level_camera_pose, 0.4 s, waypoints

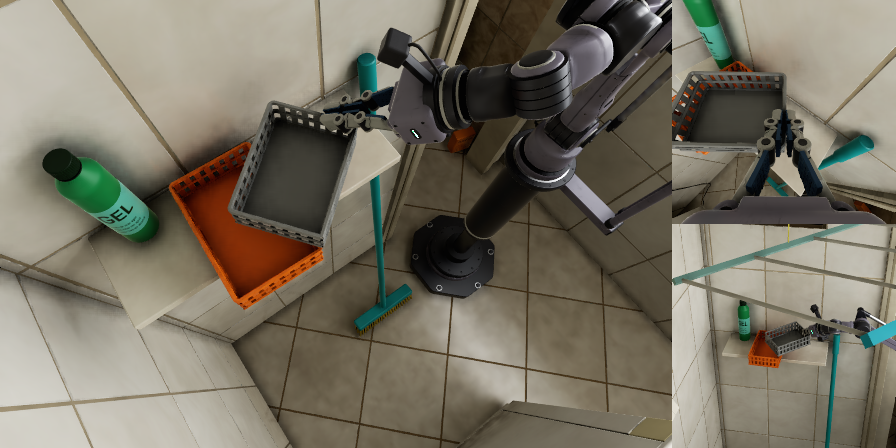R -2 452 313, -79 56 25, 28 -5 96, 3. Camera 579, -1 94 35, 100 1 0
R499613328421556525528495596003

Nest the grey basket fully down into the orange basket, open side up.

R479612321416553490483492598000
